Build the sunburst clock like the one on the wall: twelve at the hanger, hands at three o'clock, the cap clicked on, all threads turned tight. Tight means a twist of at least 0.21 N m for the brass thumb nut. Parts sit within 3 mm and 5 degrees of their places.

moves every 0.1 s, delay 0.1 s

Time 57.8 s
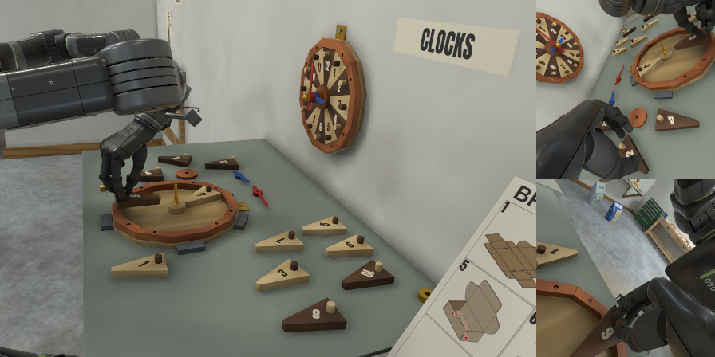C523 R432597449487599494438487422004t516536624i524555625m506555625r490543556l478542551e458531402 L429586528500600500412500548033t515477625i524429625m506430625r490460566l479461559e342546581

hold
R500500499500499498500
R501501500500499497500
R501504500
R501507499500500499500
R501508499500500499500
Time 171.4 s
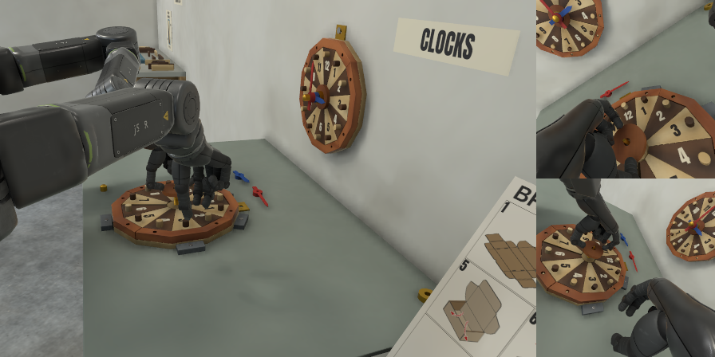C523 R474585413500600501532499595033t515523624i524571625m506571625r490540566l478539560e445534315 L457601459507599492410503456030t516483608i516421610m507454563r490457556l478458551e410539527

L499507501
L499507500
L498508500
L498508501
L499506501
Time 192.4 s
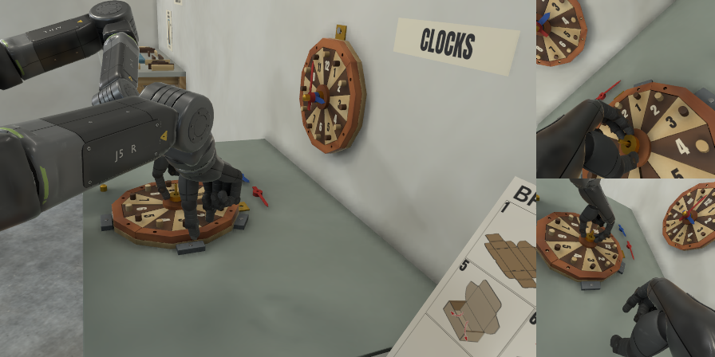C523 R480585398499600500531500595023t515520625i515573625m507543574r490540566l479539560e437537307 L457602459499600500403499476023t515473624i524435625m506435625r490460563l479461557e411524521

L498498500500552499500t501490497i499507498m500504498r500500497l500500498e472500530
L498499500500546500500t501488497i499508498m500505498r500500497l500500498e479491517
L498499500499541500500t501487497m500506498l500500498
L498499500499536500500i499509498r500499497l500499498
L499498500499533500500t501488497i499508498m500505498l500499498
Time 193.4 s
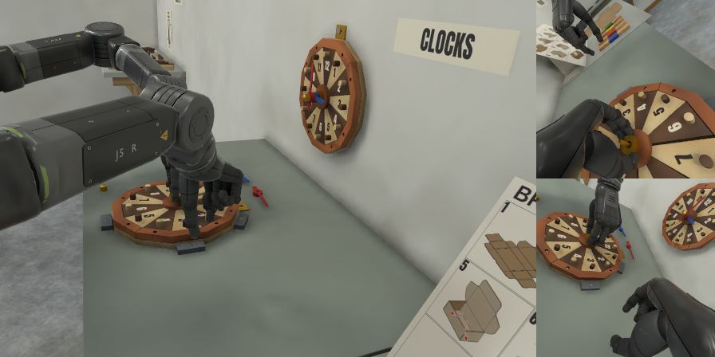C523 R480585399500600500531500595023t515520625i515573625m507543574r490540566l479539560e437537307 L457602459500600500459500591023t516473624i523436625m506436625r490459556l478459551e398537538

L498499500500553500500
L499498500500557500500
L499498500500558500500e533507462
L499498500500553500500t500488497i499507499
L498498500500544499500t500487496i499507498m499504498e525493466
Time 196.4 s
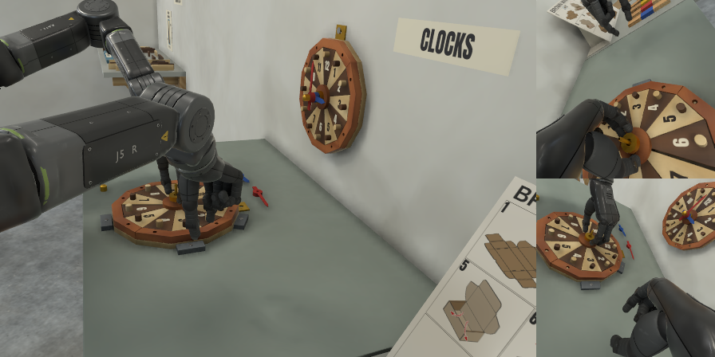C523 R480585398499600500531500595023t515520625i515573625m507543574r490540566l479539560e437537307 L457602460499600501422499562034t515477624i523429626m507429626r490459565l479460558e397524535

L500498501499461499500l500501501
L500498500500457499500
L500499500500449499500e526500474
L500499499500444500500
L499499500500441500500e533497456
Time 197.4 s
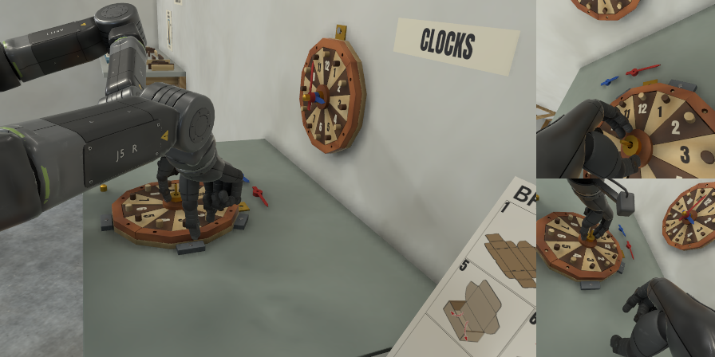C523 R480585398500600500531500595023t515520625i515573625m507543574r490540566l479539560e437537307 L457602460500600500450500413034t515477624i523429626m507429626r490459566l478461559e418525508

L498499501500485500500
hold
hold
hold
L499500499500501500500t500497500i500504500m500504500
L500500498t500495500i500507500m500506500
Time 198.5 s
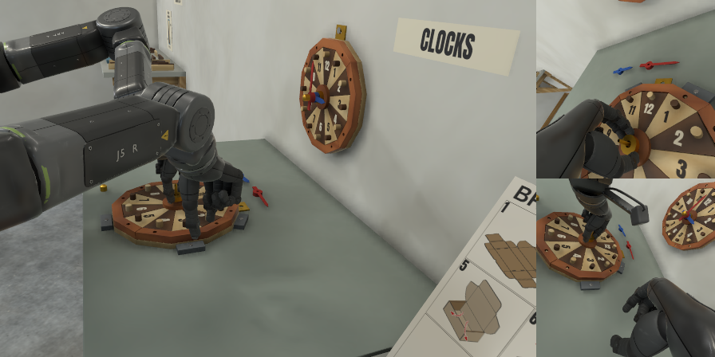C523 R480585398500600500531500595023t515520625i515573625m507543574r490540566l479539560e437537307 L457602459500600500462500408024t515473625i524435626m507434626r490459566l478461559e421527504

L498499500500551500500t501486496i499508498m499508497
L498499501500557500500i499507498r500500497l501499497e475491540
L498499501499558500500t500486496i499507498m500508497r500500497l501500498
L498498501499558500500l500500498e468500543
L499499501499556500500r500500497l500500498
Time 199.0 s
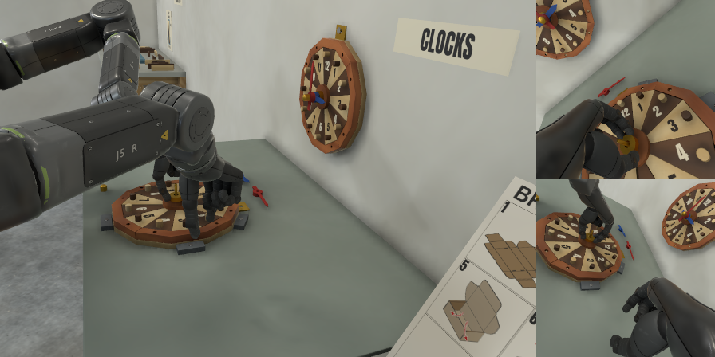C523 R480585398500600500531500595023t515520625i515573625m507543574r490540566l479539560e437537307 L457603459499600501406500467021t516472624i524436625m506435625r490459562l479460556e411524520

L499498501500551500500e473501530
L499499501500546500500r500499497l500499498e480492516
L499499501499541500500e486485506
L499499501499535500500t499487497r500499497l500499498
L500498501499531500500
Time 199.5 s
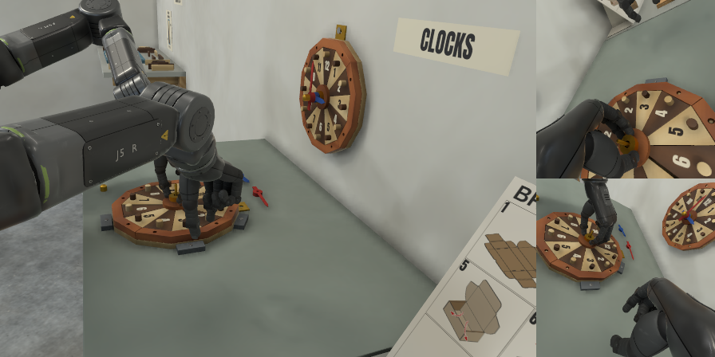C523 R480585398500600500531500595023t515520625i515573625m507543574r490540566l479539560e437537307 L457603459499600501413499549021t516472624i524437625m506435625r490459558l479459553e399521532

L500498500499529499500e498523512
L500498500499531499500t499486496m500507498r499499499l500499498e499546519
L500498501500535499500e503562517
L500498501500538500500e508563507
L500499501500543500500e514556496
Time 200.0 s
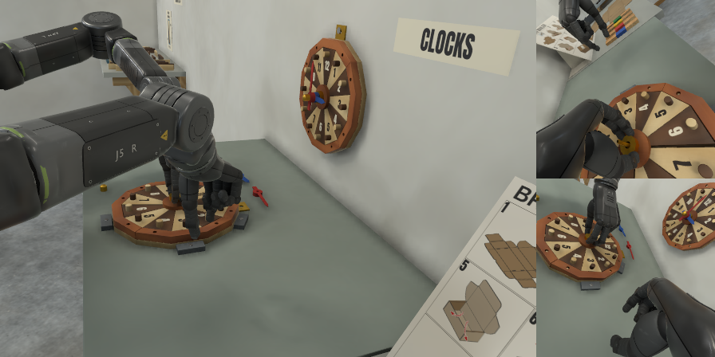C523 R480585399500600500531500595023t515520625i515573625m507543574r490540566l479539560e437537307 L457603459500600501451500587021t516473625i523438625m506436625r490458556l478458551e398535538

L500499500500550500500
L500498500500555500500
L500498500500559500500e534513463
L500498500500556500500
L500498499500547500500e527500463
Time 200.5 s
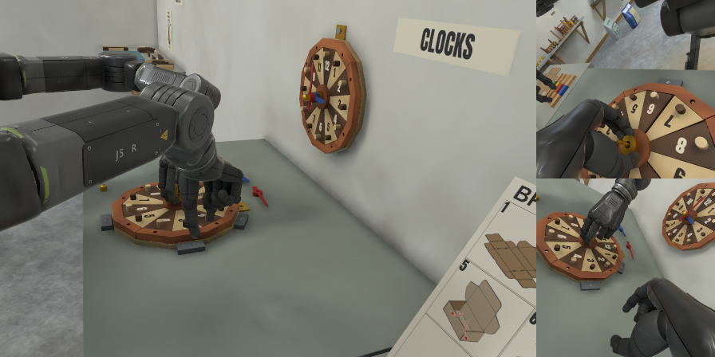C523 R480585399500600500531500595023t515520625i515573625m507543574r490540566l479539560e437538307 L457603459500600500523500597021t516473624i524437625m506436625r490458556l478458551e409553529

L499498500500535500500e520494471
L499498500500519500500t497486496r500499500
hold
hold
L499498500501500500500t497488497i499506499m500505498
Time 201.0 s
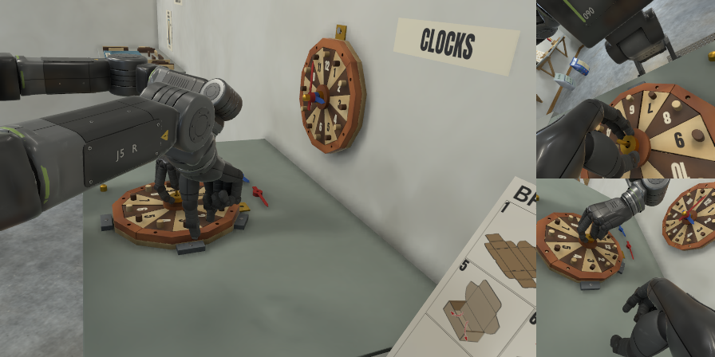C523 R480585398500600500531500595023t515520625i515573625m507543574r490540566l479539560e437537307 L457603459500600499575501567021t516472624i524437625m506436626r490457556l478458551e417552519

L499498500501499500500t499495499i500502499m500502499
L500498500t501500500i500499500m500499500
Lt500501500
Lt500502500i500498500m500499500
L500499501501498500500t499502500i500498500m500498500
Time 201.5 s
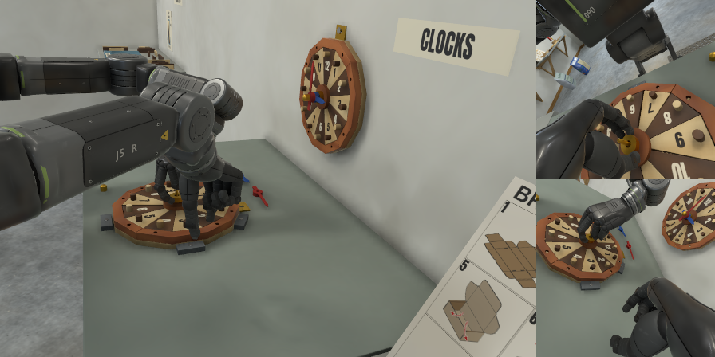C523 R480585398500600500531500595023t515520625i515573625m507543574r490540566l479539560e437537307 L457603459500600499574501567024t517474625i524435626m506434626r490457556l478458551e417552518

L500499501501489500500t499504500i500495500m500495500l500500501
L499499502501476500500t499504500i499493500m500495500r500500503l500501501e487499519
L498499502500461500500t499502500r500502506l501502505
L498499502500449500500i500498500r501504505l501502506e471494537
L498499501500444500500r500502505
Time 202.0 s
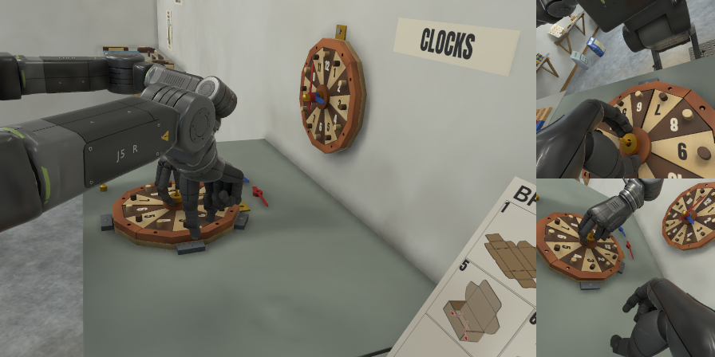C523 R480585398500600500531500595023t515520625i515573625m507543574r490540566l479539560e437537307 L458603459500600500551500586035t516478625i523428626m506429626r490458559l478459552e413552525

L499499500500443499500r500501504l500500503e469481532
L499499499499449499500r500499503e474472523
L499498500499455499500r500500502l500500502
L499498501500459500500
L498500500500462500500r500500501
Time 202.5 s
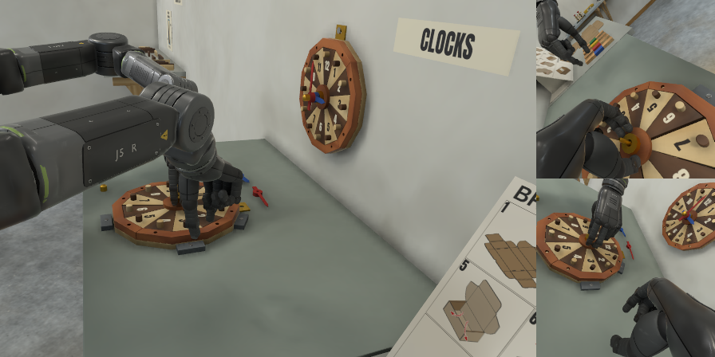C523 R480585398500600500531500595023t515520625i515573625m507543574r490540566l479539560e437537307 L458602459500600501464500593034t515478625i524428626m506429626r490460565l478460558e399541538

L498499500500464500500l501501501
L498499500499466500500e500490497
L499499500500463500500
L499499501500460500500
R499497501500500499500 L500497500500456499500
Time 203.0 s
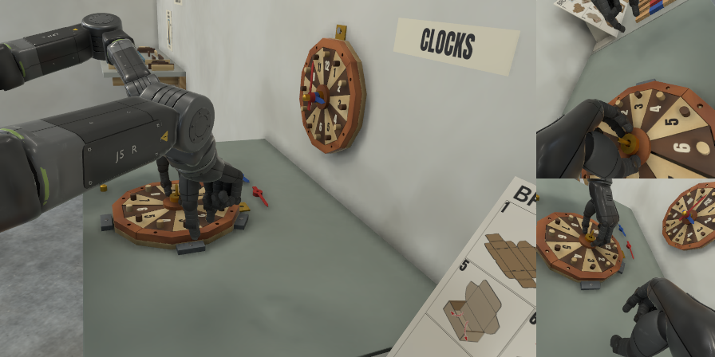C523 R480585398499600500531500595023t515520625i515573625m507543574r490540566l479539560e437538307 L457603459499600501416499555034t515478625i524428626m506429626r490460566l479461560e398533537

L500499500500451499500
L500499500500445499500
L500499501500442500500e535500458
L500499501500441500500
L499499501501441500500e531501454
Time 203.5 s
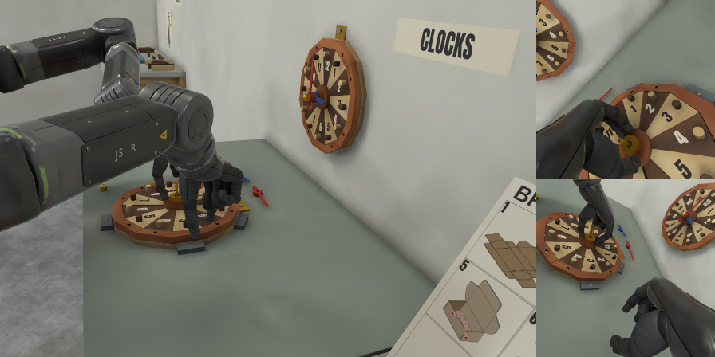C523 R480585398500600500531500595023t515520625i515573625m507543574r490540566l479539560e437537307 L458603459500600500404500472034t515478625i524428626m506429626r490460566l479461560e410533526

L498500500501443501500
L498500500501450501500e520500461
L498500500500461501500e512489468
L498498501500477500500
hold
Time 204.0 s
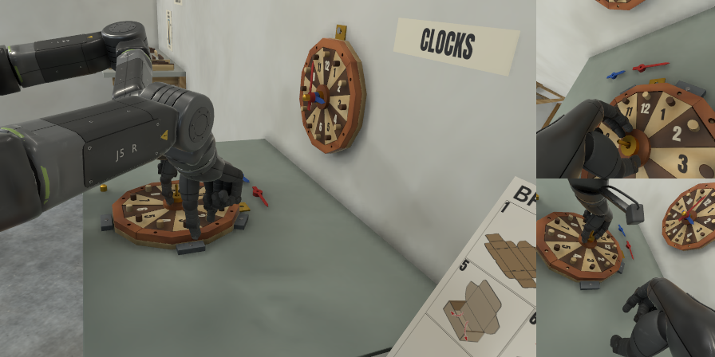C523 R480585398500600500531500595023t515520625i515573625m507543574r490540566l479539560e437537307 L458603459500600500460500408034t515478625i524428626m506429626r490460566l479461560e421533506

hold
L499500501500500500500
hold
hold
hold
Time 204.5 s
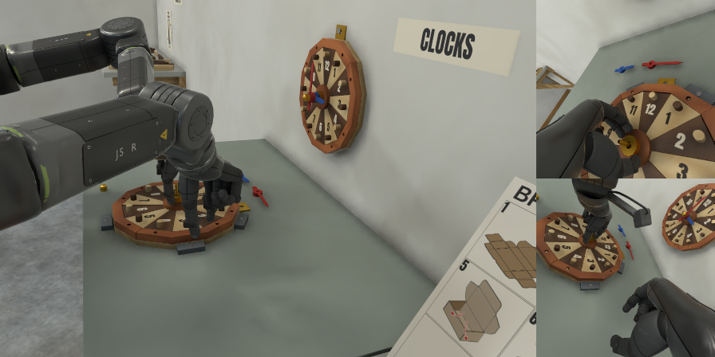C523 R480585399500600500531500595023t515520625i515573625m507543574r490540566l479539560e437537307 L458603459500600500468500405034t515478625i524428626m506429626r490460566l479461560e422532504

L499499500500501500500t500496500i500504500m500504500
L498499499500502500500t500494500i500506500m500506500
Li500506500
L499498499500503499500t500495500i500506500m500506500
L499498500500511499500t499500500i500506500m500503500
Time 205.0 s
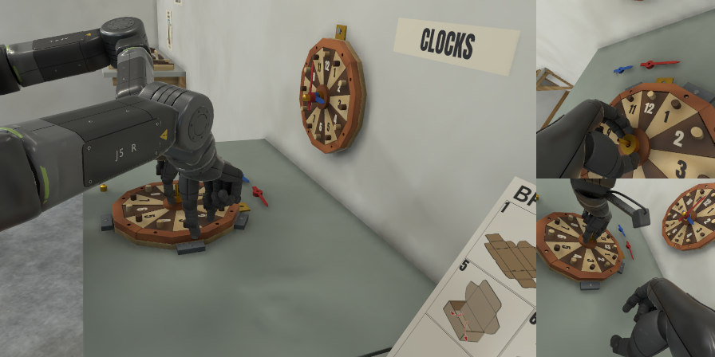C523 R480585398500600500531500595023t515520625i515573625m507543574r490540566l479539560e437537307 L457603459500600500467500406025t516474625i524434626m506434626r490460566l479461560e422532504

L499499500500523500500t500495499i499503499m500503499e493491512
L499499500500539500500t501489497i499505498m500505497r500500497l500500498
L499499500500551500500t501484495i499507497m500507496
L499499500499556500500r500500497l501500497e475493541
L499498500499557500500t501486496r500500497l501499497
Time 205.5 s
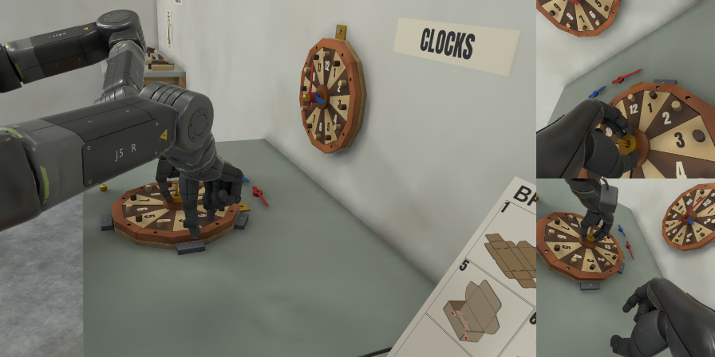C523 R480585398500600500531500595023t515520625i515573625m507543574r490540566l479539560e437537307 L457603459500600500420500440022t515472624i524435625m506435625r490460564l479461558e417529513

L499498500499558500500m500506498r500500497e467499544
L499498500500557500500r500500497l500500498
R499499500 L499498500500552499500r500500497l500500498e472501530
L499499500499547500500e478490518
L499498500499542500500r500499497l500499498
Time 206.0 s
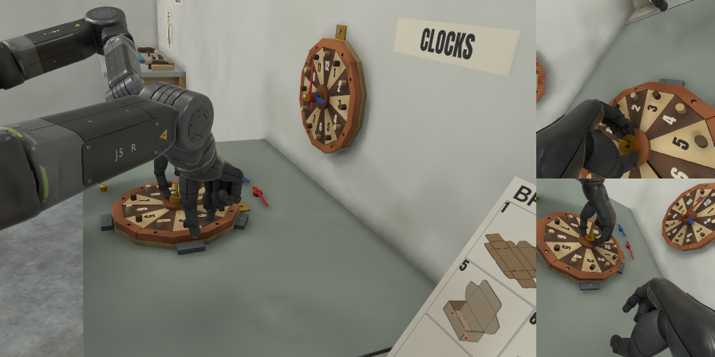C523 R480585398500600500531500595023t515520625i515573625m507543574r490540566l479539560e437537307 L457603459500600501404499529022t516472624i524435625m506436625r490460559l479460554e402528532

L499498500499537500500t501487496i499506498m500505498l500499498
L499498500499533499500
L500498499499531499500t500490498i499505499m500504499r499499499l500499498e499518507
L500498499500532499500e502540511
L499498499500536500500t500488497r499499499l500499499e505556510
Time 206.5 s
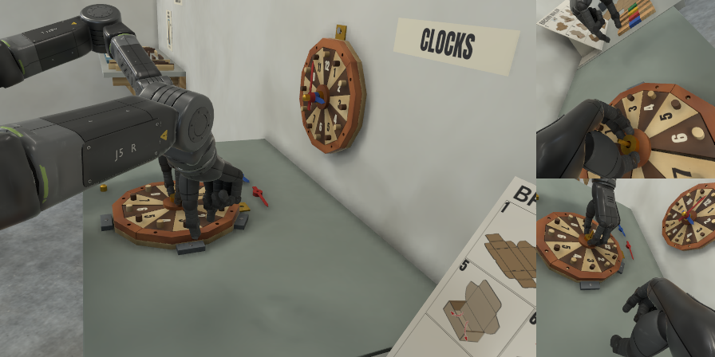C523 R480585398500600500531500595023t515520625i515573625m507543574r490540566l479539560e437537307 L458603459500600500438500578022t516473624i524436625m506436625r490459557l478459551e398527536

L499498500500540500500t500485496r500499499e509559503
L499498500499545500500t500483495i499506498m500504498r500498499
L499498500500551500500t499484496
L499498499500557500500
L499498499500559500500t498486496e534510461
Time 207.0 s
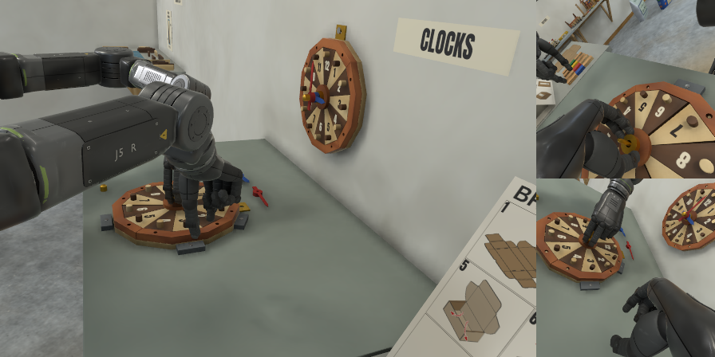C523 R480585399500600500531500595023t515520625i515573625m507543574r490540566l479539560e437538307 L458603459500600500508500600022t517472624i524435625m506436625r490457556l478458551e404550535

L499498499500555500500
L499498499500546500500e526497463
L498498499500532500500
L498497499501516500500
Le504495494
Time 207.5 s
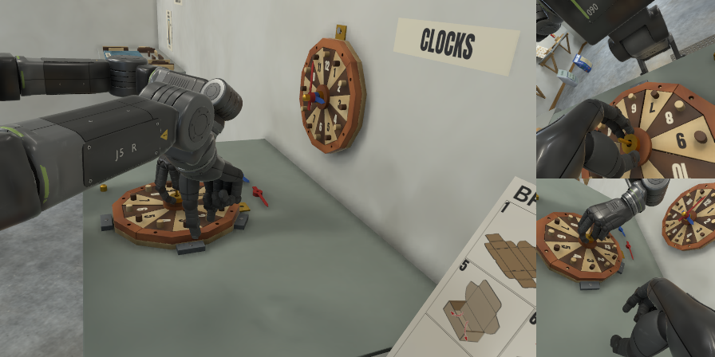C523 R480585398500600500531500595023t515520625i515573625m507543574r490540566l479539560e437537307 L458603459500600499574501568022t517472624i524435625m506436625r490457556l478458551e417553519

hold
L498498499501501500500
hold
Lt498490497i499506498m500503499
L499498500501499500500t499496499i500502499m500501499
Lt500501500i500499500m500499500
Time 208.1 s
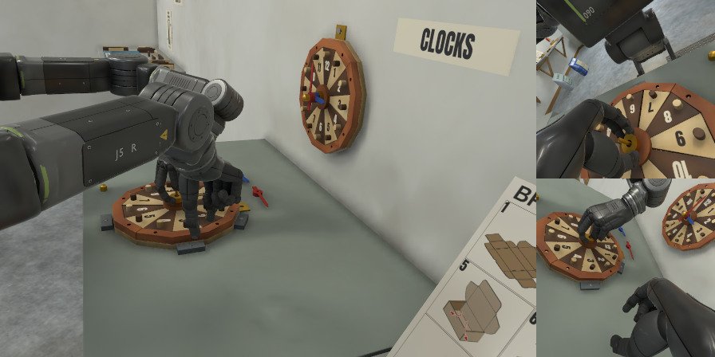C523 R480585398500600500531500595023t515520625i515573625m507543574r490540566l479539560e437537307 L458603459500600499575500566022t517472624i524435625m506436625r490457556l478458551e418552518

L498498501500499500500t500501500i500499500
Lt500502500i500498500m500498500
L498499502t500502500i500498500m500497500
L498499502501498500500t500504500i500496500m500494500r500501501l500501501
L499499502501489500500t499503500i499497500r500500503
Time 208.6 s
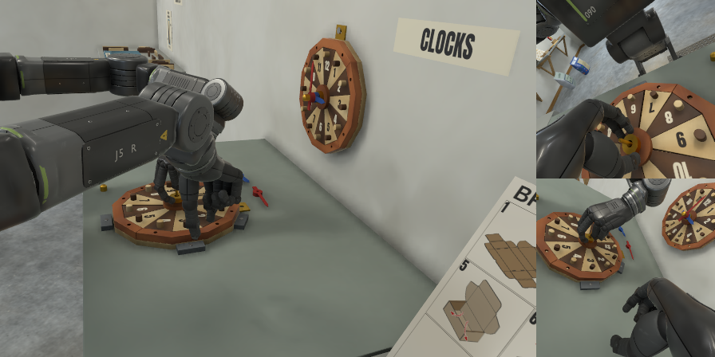C523 R480585398500600500531500595023t515520625i515573625m507543574r490540566l479539560e437537307 L458603459500600499574501567027t517475624i525432625m506434625r490457556l478458551e417552518

L499499501500477500500r500501504l501502505
L499499502500461500500t499501500r500502507l501501504e479498530
L498500502500450500500m501499500l501502504
L498499501500444500500t499500500r500500503l501502503e467489538
L498499500500443499500r500500502l501501503
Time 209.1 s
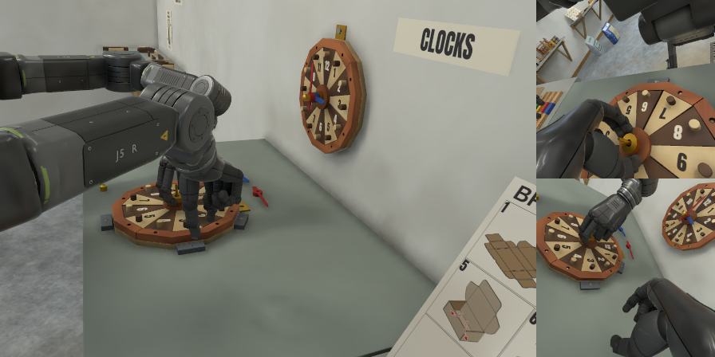C523 R480585398500600500531500595023t515520625i515573625m507543574r490540566l479539560e437537307 L458603459500600501534500594034t516478624i524429625m506429625r490459563l479461556e410551529

L499498500500448499500r500500502l500500502e474472523
L499499500499455499500
L499499500499459500500l500499501e487465506
L498499500499462500500r500501501
L498498500500464500500e496480499
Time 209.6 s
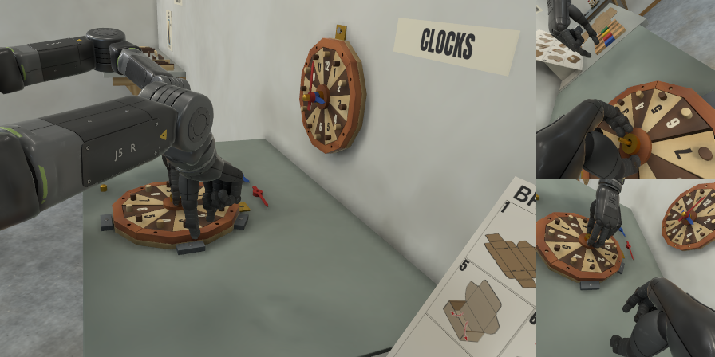C523 R480585398500600500531500595023t515520625i515573625m507543574r490540566l479539560e437537307 L458603459500600500452500588034t515478624i524429625m507428625r490459565l479461559e398539539

L498499500500465500500l500500501e500505501
L499500501500462500500
L500499501500459500500
L500498500500456499500
L500498500500450499500
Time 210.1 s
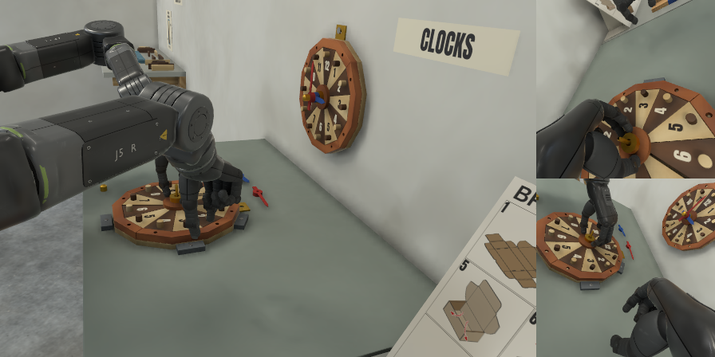C523 R480585399500600500531500595023t515520625i515573625m507543574r490540566l479539560e437537307 L457603459499600500409499541034t515478624i524429625m507428625r490460566l478461560e399536538

L499499500500445499500
L500499500500441500500e536498459
L500499500500441500500
L499499501501441500500e532502453
L498500501501443501500e526497455
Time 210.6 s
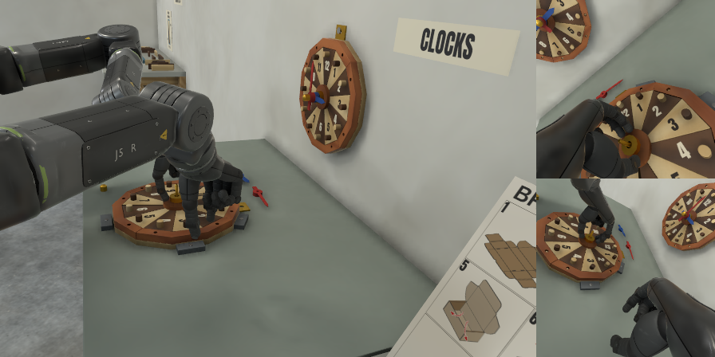C523 R480585398500600500531500595023t515520625i515573625m507543574r490540566l479539560e437537307 L458602459500600499412500452034t515478624i524429625m507428625r490460566l478461560e414537522

L498499501501451501500e519486457
L498498500501462501500e511478466
L498499500500479500500
L499499501500491500500
hold
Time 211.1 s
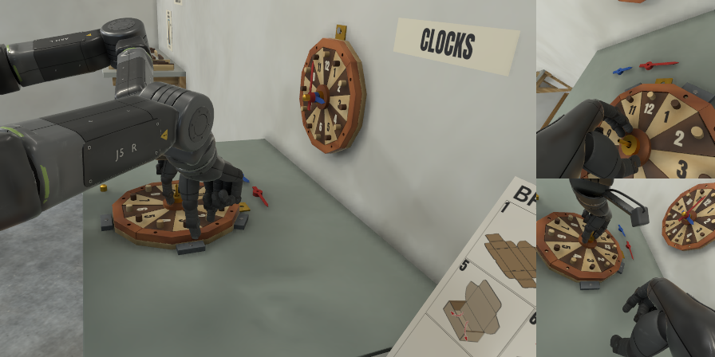C523 R480585398500600500531500595023t515520625i515573625m507543574r490540566l479539560e437537307 L457603459500600500467500406034t515478624i524429625m507428625r490460566l478461560e422532505

hold
Lt500499500
L499499499500502500500t500495500i500505500m500504500
hold
L498500500499502500500t500495500i500505500m500504500
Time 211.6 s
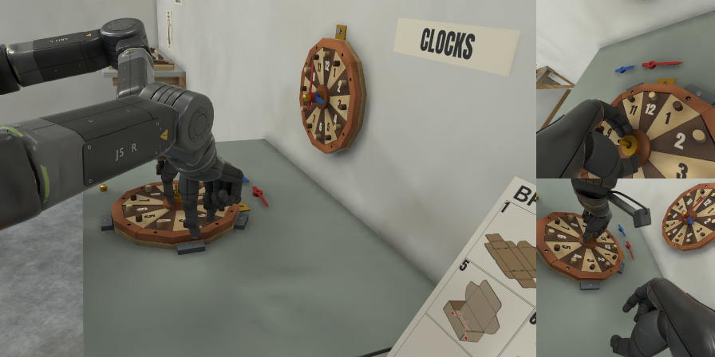C523 R480585398500600500531500595023t515520625i515573625m507543574r490540566l479539560e437537307 L458603459500600500468500405033t515477624i524429625m507428625r490460566l478461560e422532504

L498500500499503500500t500498500i500505500m500504500
L499500501500511500500t500501500i500505500m500504500
L499499501500523500500i500501500m500504500e494492509
L499499500500539500500t500494498i499502499m500501499l500500499
L498499500499551500500t500487497i499503499m500502499r500500497l501500498e480489532
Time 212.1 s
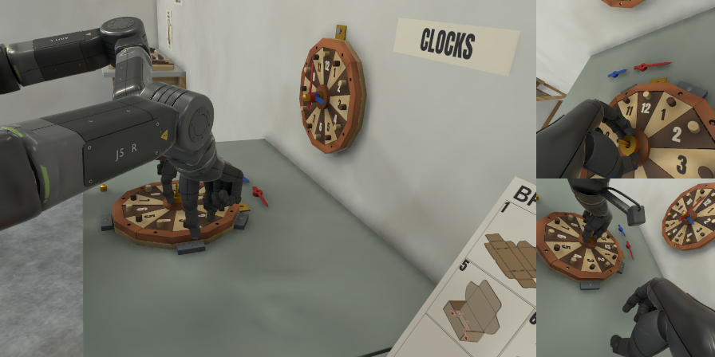C523 R480585398500600500531500595023t515520625i515573625m507543574r490540566l479539560e437537307 L458603459500600500453500412025t516475625i524436626m507435625r490460566l478461560e421531507

L498498500499557500500i499504499l501500497
L499498501500558500500i499505499m500503499r500500497e471496543
L499499501500558499500t500488497i499507498m499505498r500500497l501500497
L499499501499557499500t500487497r500500497e467502539
L500498501499552500500t500486496i499508498r500500497l501499498
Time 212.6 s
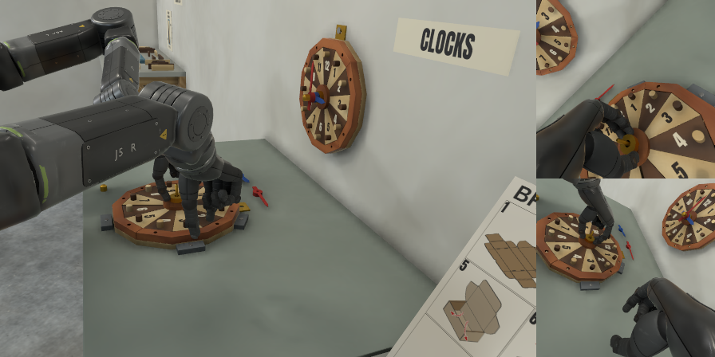C523 R480585398500600500531500595023t515520625i515573625m507543574r490540566l479539560e437537307 L457603458499600501403499476023t516472624i523435626m507434625r490460563l479461557e408528526

L500498501499546500500m500505498r500500497l500500498e479490516
L500499501499541500500l500500498
L500498501499536500500r500499497l500500498
L500498501500533500500
L501498500500532499500t500487497i499507498l500499499e499520508
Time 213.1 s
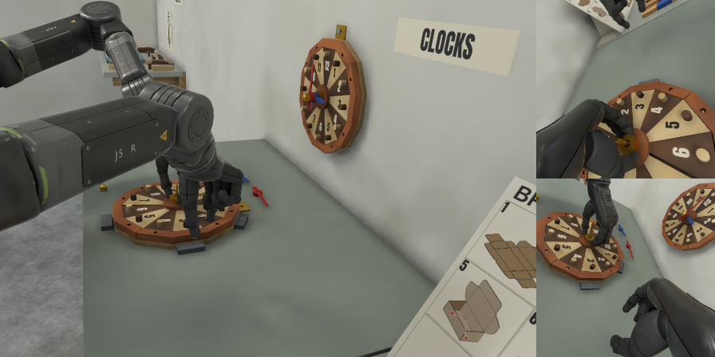C523 R480585398500600500531500595023t515520625i515573625m507543574r490540566l479539560e437537307 L457603459499600501416499555022t516472624i523435626m506435625r490460559l479461553e398526535

L501498500500533499500t499490497i500506498m500503499r499499499l500499499e502544512
L500498500499538500500t499488497e505560510
L500498500499541500500t499485496i499506498m500503499r500499499l500499499e509558501
L500498501499547500500t499484496r500499499l500499499
L499499500500553500500i499508498m500504499
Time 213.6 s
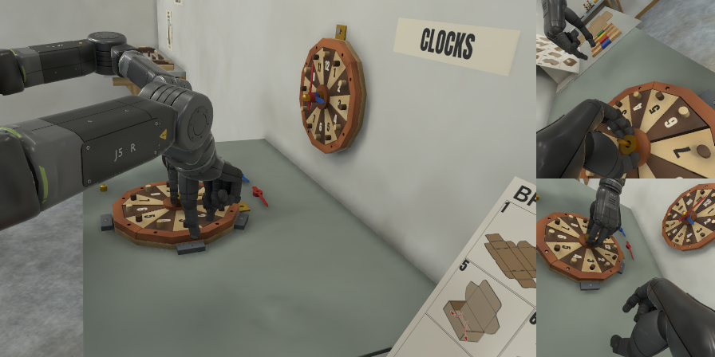C523 R480585399500600500531500595023t515520625i515573625m507543574r490540566l479539560e437537307 L457603459500600501468500595022t515473624i524436625m506435624r490459557l478459552e400545538

L499499499500558500500r500498499
L499498499500559501500e535508460
L499498499500553501500
L498498499501544500500e526495464
L498498500501528500500
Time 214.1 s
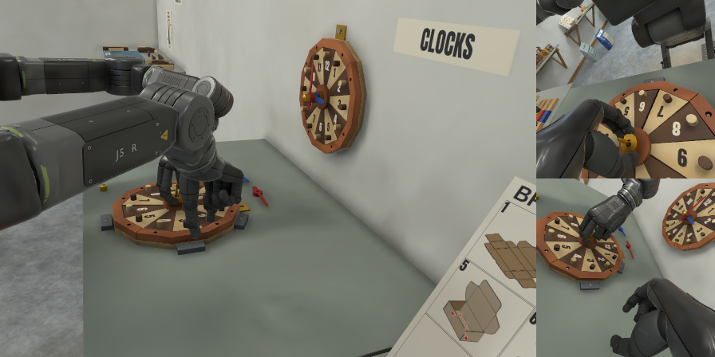C523 R480585398500600500531500595023t515520625i515573625m507543574r490540566l479539560e437537307 L458603459500600500556500583021t515471624i525435626m506436625r490457556l478459551e414553523

L498498500501514500500
hold
hold
hold
L498498500500499500500t500491498i498506498m500502499
